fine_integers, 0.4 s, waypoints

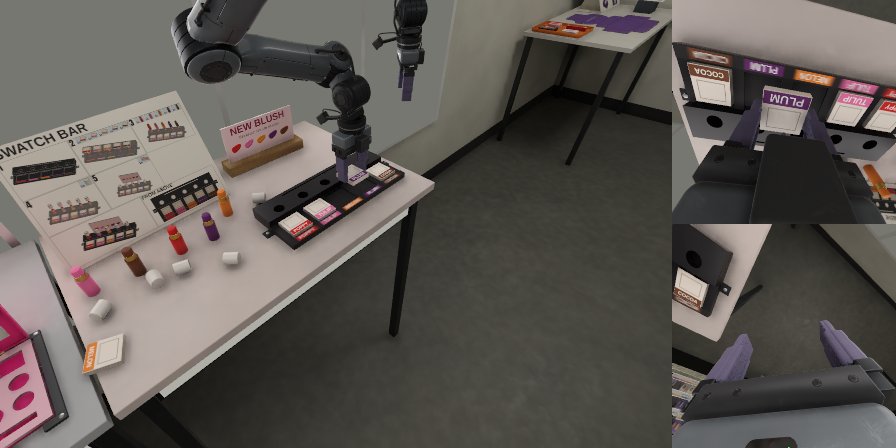R 301 -255 181, 0 0 -100, 71 -71 0, 94. L 210 64 79, 0 0 -100, -1 100 0, 59. Base. Camera -345 612 598, 56 -49 -67, -68 -73 -4
30114,-25538,18067,-29017,-12035,58,9400,20984,6358,7917,212,-31373,-12,5909,0,0,0

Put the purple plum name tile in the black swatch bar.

30173,-25475,18081,-29053,-11963,-92,9400,21403,2498,4579,122,-31329,-56,4910,10,2,-7
